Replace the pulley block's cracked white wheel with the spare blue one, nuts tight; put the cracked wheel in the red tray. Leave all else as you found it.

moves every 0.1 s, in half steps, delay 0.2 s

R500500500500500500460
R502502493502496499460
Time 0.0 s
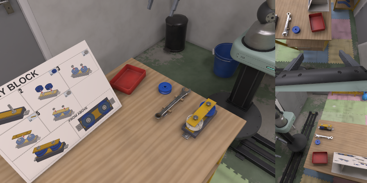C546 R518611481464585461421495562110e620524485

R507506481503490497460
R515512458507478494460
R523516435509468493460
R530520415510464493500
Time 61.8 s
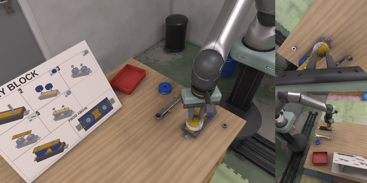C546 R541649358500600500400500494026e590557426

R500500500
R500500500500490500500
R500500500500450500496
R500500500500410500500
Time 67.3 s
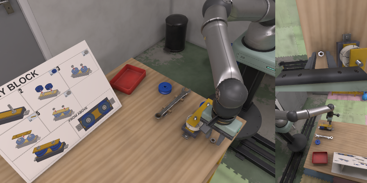C546 R555661344500600499429500571030e566587432

R479428535460500541500
R476444553454498544500
R477466559456498544500e529416610
R484488552461498538500e535434577
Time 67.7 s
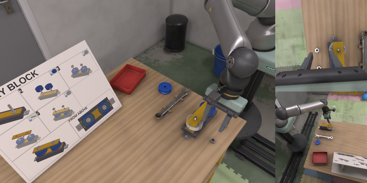C546 R552644349478595478429499571050e567569450

R491502542464498533500
R493512535469498530500
R495520526476500524500
R496522514482500516500
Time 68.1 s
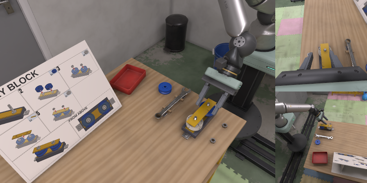C546 R548640360452573451429500570050e573554468

R499526504490500509500
R500528500497500503500
R499524498
R498518501
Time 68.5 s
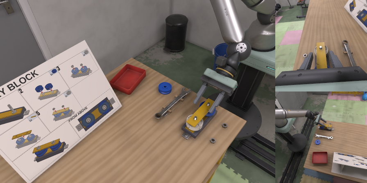C546 R547645364444559442428500570050e568560473

R500510500
R500504500500500500474
hold
hold
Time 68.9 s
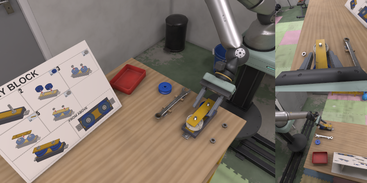C546 R547649364444559442428500570050e565564472

hold
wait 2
R499490498
R499480498
R500470500
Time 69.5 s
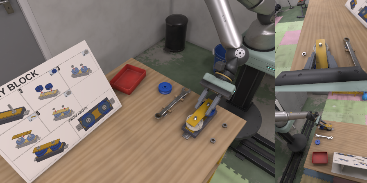C546 R547649364444559442428500570033e565564472

R499468498
R495470489500504500500e513484494
R488476474500508500500e508494477
R479486450501516502500e500508442
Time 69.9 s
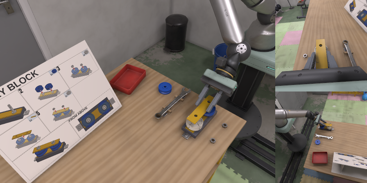C546 R547644364444559442428500570033e569559473

R471498427501524502500e495526410
R462520403500528500500e490552386
R455538392498530501500e491574374
R459556399498528501500e498584376
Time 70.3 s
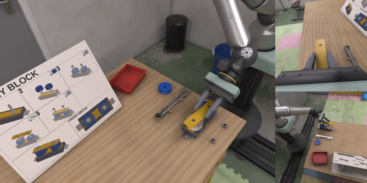C546 R543641353437559449437500578033e569561461

R466566418500526500500e506586388
R478566444501520502500e507576417
R488562466499512502500e506560446
R494546485e501538473
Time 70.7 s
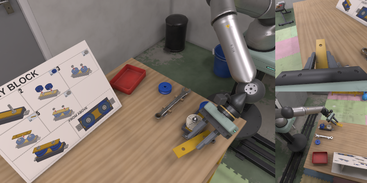C546 R533652332428559464455500589033e568578435

R497530497500502500500e499522488
R500516500
R500508500500500500517
hold
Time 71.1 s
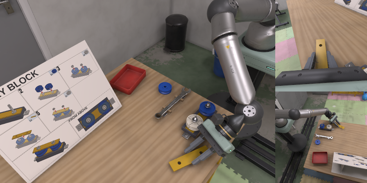C546 R532662327426559468461500592033e569588427

hold
hold
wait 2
R500488500
R501472502500498500500
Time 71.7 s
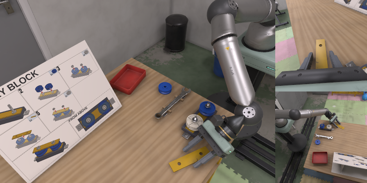C546 R532663327426559468461500592050e569588426

R503458510500492500500
R504454520500484500484e490458546
R509450539499470498500e481446580
R516450556501456498500e479434610
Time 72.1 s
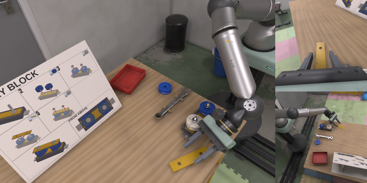C546 R532657329427559465457500590047e569584429

R521454575502450499500e485432629
R524466585501450498500e495440635
R522476579501450498500e502454624
R521486565499450498500
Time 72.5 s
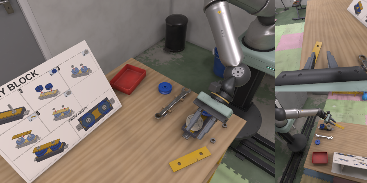C546 R536646342442559444430500571034e565570451

R515500546499462498500
R508512529500476500500
R505522511
R501526504
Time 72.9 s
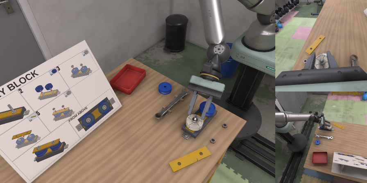C546 R540644355463560429411500547034e566563474

R500524500
R500522500
R500514500
R500506500500498500479
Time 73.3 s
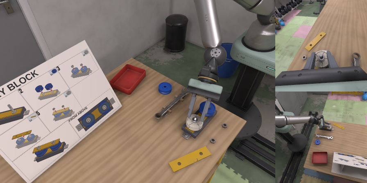C546 R540649356465560428410500544034e563568476

hold
hold
hold
R500500500502500499495
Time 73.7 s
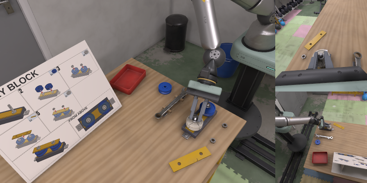C546 R540651356465560428410500543018e562570476

hold
R500500500500500500500
hold
hold
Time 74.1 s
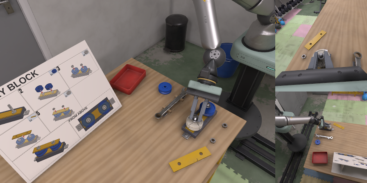C546 R540651356465561428410500543018e562569476

R500488500
R500476500
R500468500
R498466499
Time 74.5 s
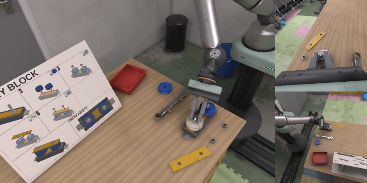C546 R540649356465560428410500543018e563568476

R492472494
R482482487
R464494475
R450506462500498500500
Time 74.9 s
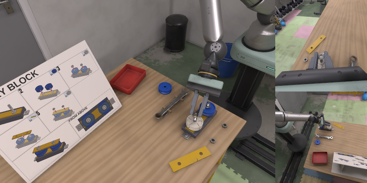C546 R539643355465560428410500543018e567561475

R434518450
R424528445500498500500
R420536444
R420542444
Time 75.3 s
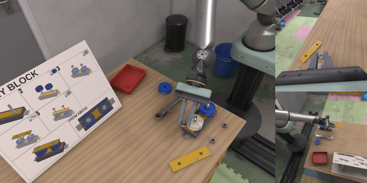C546 R526645346467561428409500542018e568562465

R429544449500498500500
R442542456
R458540470
R474540482499500502500
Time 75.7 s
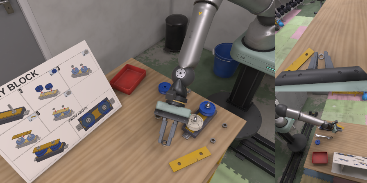C546 R510654334468561427409501540018e569569444

R488534495
R496526499500500500500
R500514500
R502508499500500500516
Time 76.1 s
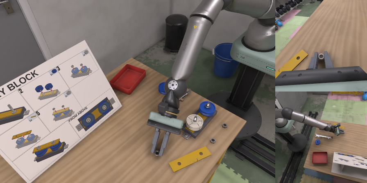C546 R505662331468560427409500540018e567578437

hold
hold
hold
hold
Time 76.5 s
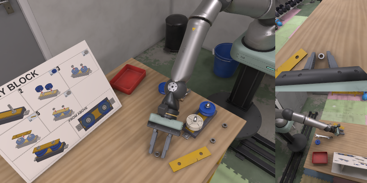C546 R505663331468560427408500540034e566580438

hold
R500490500
R501478502
R510468505500498500500
R520462513500494500540
R534460526500488500500
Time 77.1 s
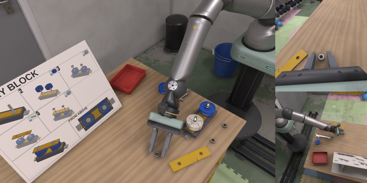C546 R505661331468560427409500540034e567577437

R552460537500484500500
R566462548500484500500
R576464555500482500500
R583470557500482500500
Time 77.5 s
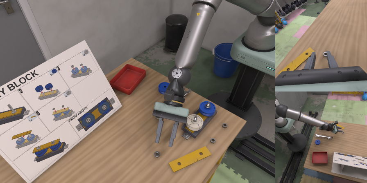C546 R513652336473560424406500533034e569568445

R583480557501482498500
R573494550501482498500
R562504541500482500500
R542516530500486500500
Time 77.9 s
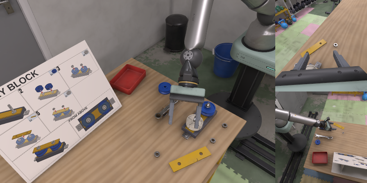C546 R530646349483560422402500521074e570559463

R526524518499492498500
R512532507499496498500
R503532503
R502528499
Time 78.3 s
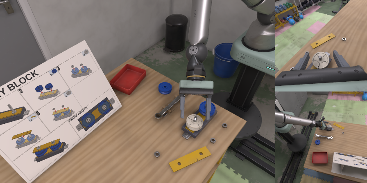C546 R540648356491560421401500511074e567561473

R500524500
R500514500
R500506500500500500476
hold
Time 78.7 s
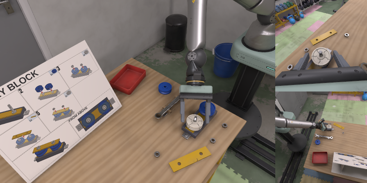C546 R541655356492560421401500511074e562569476

R500502500
hold
hold
R500502500500500500493
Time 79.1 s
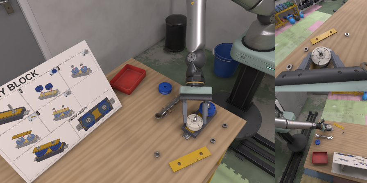C546 R541656356491560421401500511056e562570476

R500502500500500500504
hold
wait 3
R500482500
R500460500
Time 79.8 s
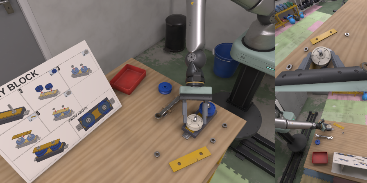C546 R541656356492560420401500511057e562570476

R500444500
R498440501
R492446509500508500500
R481460520500520500500
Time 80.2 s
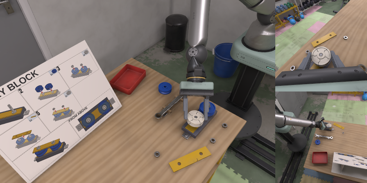C546 R541648356491560421401500511057e568561473

R462478540500538500500
R446488559500554500500e453568605
R429492580500560500500e463566596
R421498589498562501500
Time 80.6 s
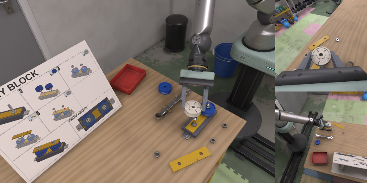C546 R536640361479561423404500527057e571556480

R416508593498562501500
R416514593501562502500e493520527
R419516594502562501500e495514512
R417518596500562500500e494510502
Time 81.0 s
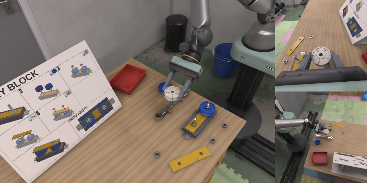C546 R519639380446560441426501568057e566567496

R419520594500562500500e491512492
R419522594502562499500e487514485
R419520594502562499500e486518479
R421520593501562502500e483522476
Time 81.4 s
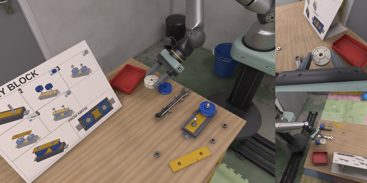C546 R501643401425560472465501594057e564571498

R430520584501562502500e479526464
R443516568502560499500e479526456
R459514547502546499500e483524461
R477512527500528500500e488518474
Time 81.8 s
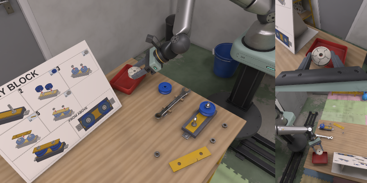C546 R484647422421560509512501599057e560575494

R489506512500512500500
hold
R500500500
hold
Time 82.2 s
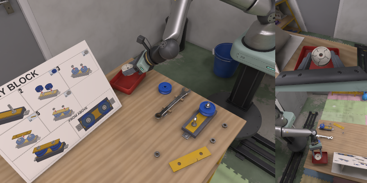C546 R478650429426561528536500593057e558579488

R499502498500502500500
R497516488500508500500
R496530480501514502500
R499540484501512502500
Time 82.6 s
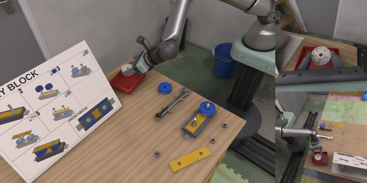C546 R478650429426561529537500593057e558580487

R501542496500504500500e488530487
R501534502e491524498
R500526500e494518500
R501516498
